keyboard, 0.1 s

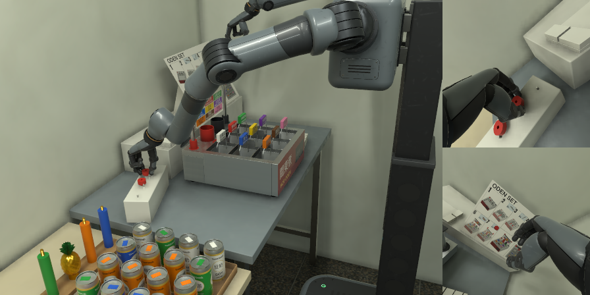R 52 326 1805, 0 100 0, -90 0 43, 36, tips 16 20 124, 26 73 125, 6 73 125, -13 40 66. L -289 643 1295, 0 100 -1, 90 0 -43, 19, tips 17 -27 124, 25 -62 124, 6 -63 124, -13 -40 65. Base. Camera 741, -2 40 91, 100 5 0

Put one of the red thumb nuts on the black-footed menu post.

R> x1 L> r5 x16 thumb 0 3 1 ring 0 0 -2
